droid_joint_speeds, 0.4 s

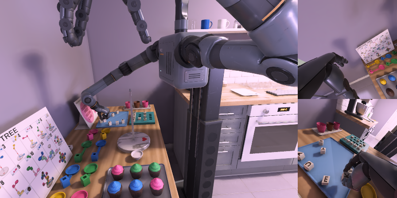R joints 51 45 -72 50 -103 97 17, 493 -344 58, 9 -24 -97, -100 -6 -8, 5, tips 15 30 123, 25 60 125, 6 44 69, -13 40 61. L joints -23 81 66 122 95 -97 20, 391 464 571, 0 0 -100, -100 0 0, 96, tips 17 13 122, 29 -106 123, 6 -107 125, -18 -107 121. Torso joints 791. Base. Camera 395 752 549, -21 -93 -31, -97 23 -3

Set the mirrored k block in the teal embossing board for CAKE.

[-0.31, 0.41, 0.23, 0.57, 0.37, 0.00, 0.82, 1.00, 0.000, 0.000, 0.000, 0.000, 0.000, 0.000, 0.000, 0.000, -0.008, 0.000, 0.003, -0.007, 0.00, 0.00, 0.01, 0.01, 0.00, -0.01, 0.00, 0.00, 0.000, 0.000, 0.000, 0.000, 0.000, 0.000, 0.000, 0.000, 0.000, 0.000, 0.000, 0.000, 0.000, 0.000, 0.000, 0.000]
